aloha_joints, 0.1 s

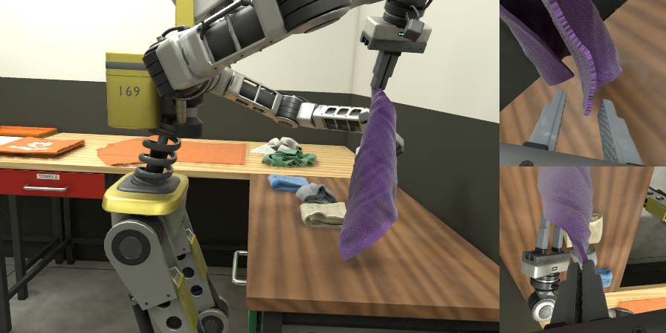R joints 116 44 -94 89 128 -91 129, 443 -146 1178, -8 40 -91, -98 -18 1, 3. L joints 66 16 -68 64 115 -70 -117, 492 -61 959, -24 -79 -56, -58 58 -57, 33. Torso joints 434. Base. Camera 173 -966 1184, 2 97 -22, 100 -1 5
[1.145, 0.280, -1.189, 1.114, 2.013, -1.221, -2.037, 0.30, 2.029, 0.773, -1.633, 1.548, 2.236, -1.581, 2.250, 0.02, 0.434, 0.000, 0.000, 0.000]

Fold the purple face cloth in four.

[1.133, 0.253, -1.194, 1.097, 2.000, -1.204, -2.040, 0.28, 2.029, 0.773, -1.633, 1.548, 2.236, -1.581, 2.252, 0.02, 0.434, 0.000, 0.000, 0.000]
